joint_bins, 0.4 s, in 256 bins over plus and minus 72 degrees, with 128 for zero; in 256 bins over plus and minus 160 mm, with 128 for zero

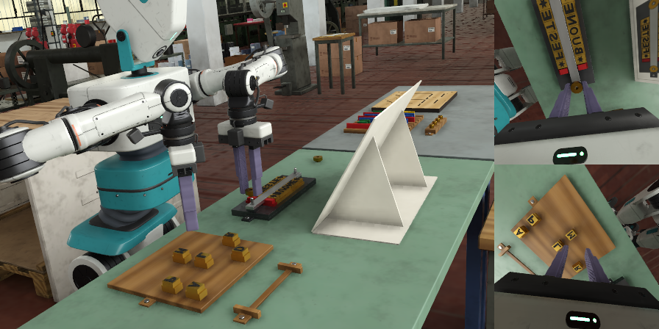R joints 106 71 -91 122 -77 100 -163, 360 -307 80, 0 0 -100, -57 82 0, 42. L joints 103 1 -93 87 103 -89 -17, 392 -72 60, 0 0 -100, 97 -23 0, 29. Torso joints 287. Camera 908 -1158 496, -41 86 -30, 91 40 -10

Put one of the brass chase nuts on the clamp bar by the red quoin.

128 128 128 128 128 128 128 84 127 128 128 128 128 128 128 36 128
